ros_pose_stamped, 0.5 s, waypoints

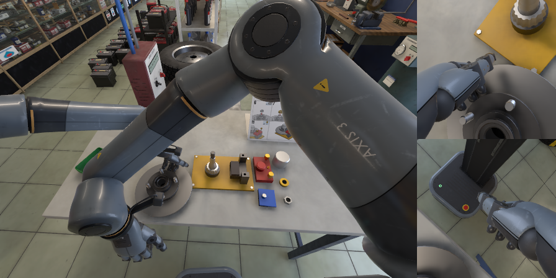R 273 161 973, 60 5 -80, -80 -4 -60, 0, tips 67 95 79, 27 81 105, 6 85 111, -16 79 106. L 450 136 915, -50 18 -85, -80 28 53, 0, tips 67 -95 79, 27 -81 104, 6 -84 111, -16 -79 106. Head -2 49. Camera 131 -3 1479, 66 -2 -75, -4 -100 0
right_pose: {position: {x: 0.2726, y: 0.1614, z: 0.9733}, orientation: {x: -0.688, y: 0.653, z: -0.213, w: 0.235}}
right_gripper: {position: 0.0000}
right_thumb: {thumb_x: 0.0672, thumb_y: 0.0951, thumb_z: 0.0790}
right_index: {index_x: 0.0273, index_y: 0.0813, index_z: 0.1049}
right_middle: {middle_x: 0.0056, middle_y: 0.0849, middle_z: 0.1110}
right_ring: {ring_x: -0.0158, ring_y: 0.0791, ring_z: 0.1056}
left_pose: {position: {x: 0.4497, y: 0.1360, z: 0.9150}, orientation: {x: 0.557, y: -0.783, z: -0.227, w: 0.158}}
left_gripper: {position: 0.0000}
left_thumb: {thumb_x: 0.0671, thumb_y: -0.0953, thumb_z: 0.0793}
left_index: {index_x: 0.0273, index_y: -0.0813, index_z: 0.1043}
left_middle: {middle_x: 0.0056, middle_y: -0.0836, middle_z: 0.1106}
left_ring: {ring_x: -0.0158, ring_y: -0.0791, ring_z: 0.1059}
head: {pan: -0.037, tilt: 0.851}

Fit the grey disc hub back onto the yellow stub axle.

right_pose: {position: {x: 0.2712, y: 0.1617, z: 0.9736}, orientation: {x: -0.688, y: 0.652, z: -0.214, w: 0.236}}
right_thumb: {thumb_x: 0.0670, thumb_y: 0.0953, thumb_z: 0.0790}
right_index: {index_x: 0.0267, index_y: 0.0812, index_z: 0.1049}
right_middle: {middle_x: 0.0056, middle_y: 0.0857, middle_z: 0.1117}
right_ring: {ring_x: -0.0162, ring_y: 0.0785, ring_z: 0.1060}
left_pose: {position: {x: 0.4243, y: 0.1450, z: 0.9152}, orientation: {x: 0.558, y: -0.781, z: -0.230, w: 0.159}}
left_index: {index_x: 0.0267, index_y: -0.0814, index_z: 0.1042}
left_middle: {middle_x: 0.0056, middle_y: -0.0770, middle_z: 0.1088}
left_ring: {ring_x: -0.0159, ring_y: -0.0790, ring_z: 0.1058}
